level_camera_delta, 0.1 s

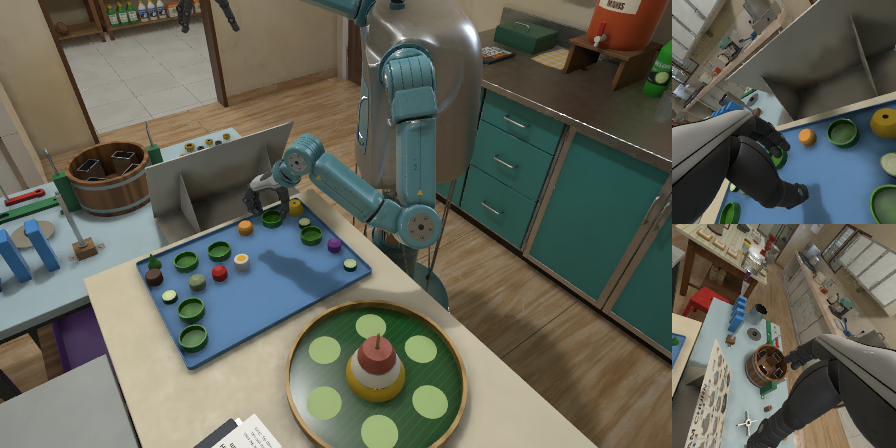R -296 335 1103, 0 100 0, -100 0 -3, 96, tips 15 -12 123, 21 106 124, 4 106 125. L -163 692 853, -1 100 0, 94 1 -35, 50, tips 15 -14 124, 21 -79 126, 4 -80 125. Base. Camera 813, 0 65 76, 100 0 0

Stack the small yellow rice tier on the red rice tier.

R500500500 L497507554500511500499t500500500i500500500m500500500
